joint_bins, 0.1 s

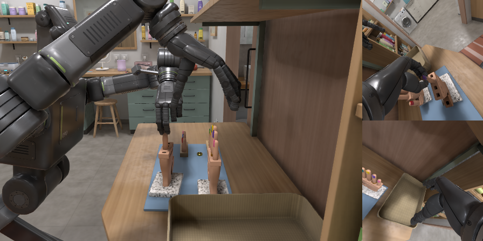R joints 126 56 -76 90 -96 95 -146, 534 -296 343, 1 -1 -100, 100 -1 1, 96, tips 15 -12 123, 21 106 124, 4 106 125, -13 107 122, -28 104 102. L joints 107 17 -75 95 103 -69 -10, 433 -70 208, 5 -4 -100, 0 100 -4, 8, tips 16 -34 124, 24 -58 125, 6 -56 125, -10 -43 56, -22 -42 51. Torso joints 185. Camera 513 -839 475, -4 95 -30, 100 4 -1

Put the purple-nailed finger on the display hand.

128 128 128 128 128 128 128 255 128 128 128 128 128 128 128 128 128 128 128 128 128 128 128 128 128 128 128 128 128 128 28 128 129 128 128 127 128 128 127 128 128 128 128 128 128 128 128
